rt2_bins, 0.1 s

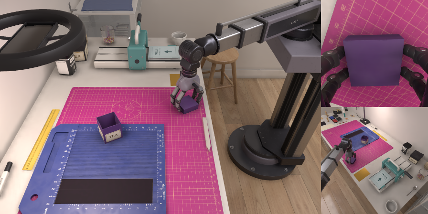R 614 383 24, 0 0 -100, 86 50 0, 75, tips 18 -45 147, 18 46 147, -18 46 147, -18 -45 147. Camera 718 1256 754, 1 -76 -65, -100 -1 0

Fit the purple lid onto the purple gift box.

0 128 128 128 128 128 128 116 128 128 128 128 127 128 128 127 128 128 129 128
